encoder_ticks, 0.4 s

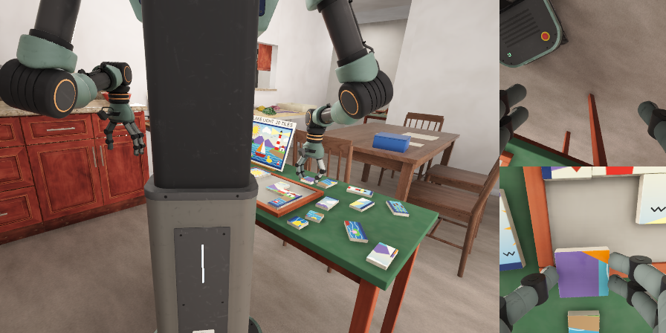R joints -16 28 92 28 -76 -37, 323 -397 65, 0 0 -100, 79 61 0, 44, tips 0 -30 146, 12 30 147, -12 30 147. L joints -23 14 125 13 -102 -110, 291 276 185, 0 0 -100, 47 88 0, 103, tips 0 61 145, 12 -59 147, -12 -59 147. Torso joints 873. Base. Camera -596 -20 422, 94 -14 -32, -13 -99 5
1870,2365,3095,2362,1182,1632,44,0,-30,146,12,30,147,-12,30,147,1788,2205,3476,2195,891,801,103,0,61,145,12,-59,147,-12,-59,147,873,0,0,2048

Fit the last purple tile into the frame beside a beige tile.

1936,2200,3100,2199,1109,1214,29,0,-21,144,12,23,145,-12,23,145,1788,2205,3476,2196,892,801,104,0,61,145,12,-60,147,-12,-60,147,873,0,0,2048
